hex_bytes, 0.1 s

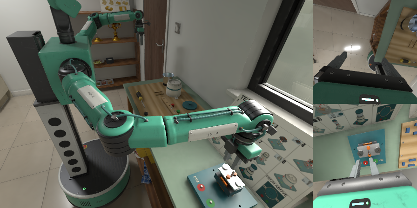R 277 475 339, 0 100 0, 35 0 -94, 27. L -138 333 1441, 0 100 0, 35 0 -94, 110. Base. Camera 647, 1 57 82, 100 -3 0

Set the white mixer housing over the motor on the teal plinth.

8336E37DE80080184DB46800800800800800800000800800800
